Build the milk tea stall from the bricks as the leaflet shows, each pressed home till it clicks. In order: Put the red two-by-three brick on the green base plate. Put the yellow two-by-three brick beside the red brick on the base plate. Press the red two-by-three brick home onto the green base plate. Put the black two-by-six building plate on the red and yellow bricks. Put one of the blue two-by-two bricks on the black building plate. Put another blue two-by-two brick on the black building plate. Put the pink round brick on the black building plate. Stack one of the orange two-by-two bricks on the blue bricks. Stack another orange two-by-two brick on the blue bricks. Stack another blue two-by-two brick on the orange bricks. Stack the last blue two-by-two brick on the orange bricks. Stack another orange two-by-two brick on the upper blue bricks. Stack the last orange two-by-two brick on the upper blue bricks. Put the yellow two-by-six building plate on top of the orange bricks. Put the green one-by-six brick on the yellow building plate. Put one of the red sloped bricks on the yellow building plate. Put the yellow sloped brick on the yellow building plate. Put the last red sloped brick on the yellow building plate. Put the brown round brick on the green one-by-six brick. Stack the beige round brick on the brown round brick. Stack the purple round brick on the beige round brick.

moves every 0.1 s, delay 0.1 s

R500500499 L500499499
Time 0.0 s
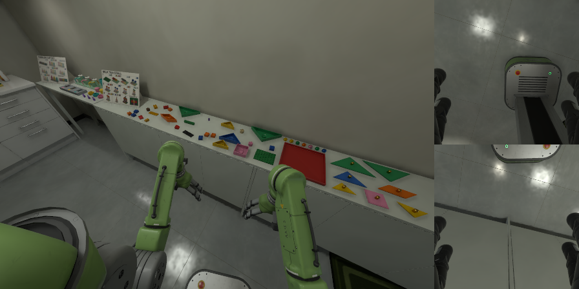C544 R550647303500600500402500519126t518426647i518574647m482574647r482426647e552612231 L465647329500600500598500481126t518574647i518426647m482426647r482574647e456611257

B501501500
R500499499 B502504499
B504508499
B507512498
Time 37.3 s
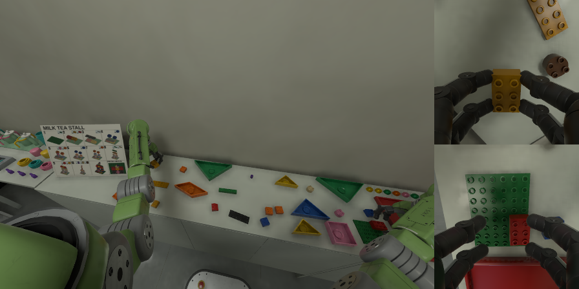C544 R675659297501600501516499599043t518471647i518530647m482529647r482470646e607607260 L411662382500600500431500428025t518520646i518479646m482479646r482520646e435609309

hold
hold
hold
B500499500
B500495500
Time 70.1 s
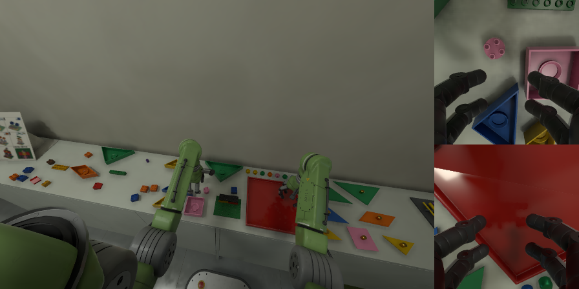C544 R585661329501600500426500567042t518471647i518529647m482529647r482471646e561619258 L476656342501600500484500401044t518530646i518470646m482470646r482530646e459612269

R444501518500482501500e485497512 L496499500
R444502518500482501500e484496513
R444502519501482501500e484496515
R444502519501482501500
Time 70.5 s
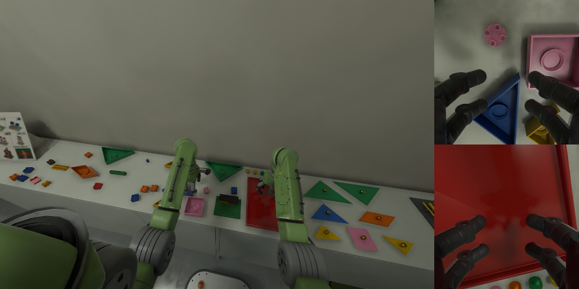C544 R561662337501600499410501544042t518471647i518529647m482529647r482471646e555618263 L473657343500600500484500401044t518530646i518470646m482470646r482530646e459612269

R444501518501482501500
R449500516501483501500
R456501514501486501500
R466500511501489500500
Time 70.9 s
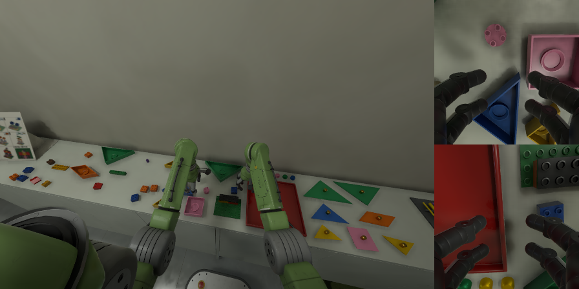C544 R538663345500600500402500519042t518471647i518529647m482529647r482471646e547616270 L473656343500600500484500401044t518530646i518470646m482470646r482530646e459612269

R474500508500491500500
R483500505500495501500
R490500503501498501500
R496499501
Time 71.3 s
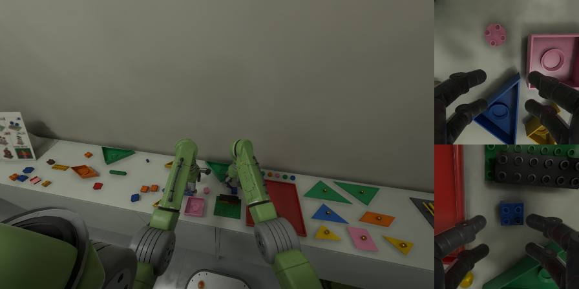C544 R526663349501600499400501506042t518471647i518529647m482529647r482471646e542614275 L473656343500600500484500401044t518530646i518470646m482470646r482530646e459612269

hold
hold
hold
hold
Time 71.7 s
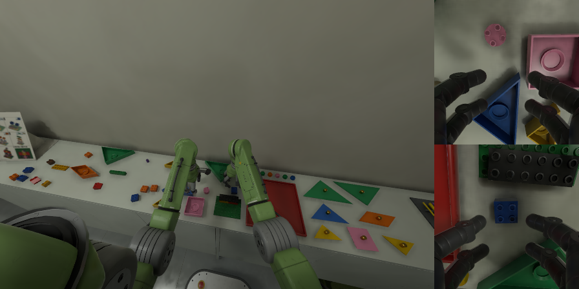C544 R525663350500600500400500506042t518471647i518529647m482529647r482471646e542615275 L473656343500600500484500401044t518530646i518470646m482470646r482530646e459612269

hold
R501500499 L501499499
hold
hold
R501499499 L501499499
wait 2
R500506499
R500512500
